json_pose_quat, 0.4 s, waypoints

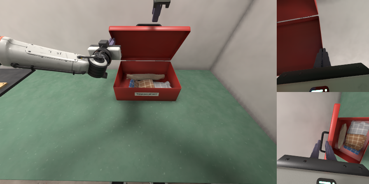R 672 -71 1215, 73 -2 -68, -68 1 -73, 21. L 705 137 1101, 100 -2 0, 2 100 0, 3. Base. Head 0 46. Camera 150 0 1281, 70 0 -72, 0 -100 0
{"right": {"position": [0.672, -0.071, 1.215], "rotation": [0.279, -0.642, 0.654, -0.286], "gripper": 0.021}, "left": {"position": [0.705, 0.137, 1.101], "rotation": [0.707, 0.010, 0.708, -0.007], "gripper": 0.003}, "base": [0.000, 0.000, 0.000], "head": [0.002, 0.799]}

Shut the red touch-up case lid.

{"right": {"position": [0.681, -0.071, 1.210], "rotation": [0.274, -0.644, 0.658, -0.280]}, "left": {"position": [0.707, 0.138, 1.101], "rotation": [0.705, 0.010, 0.709, -0.009], "gripper": 0.004}}
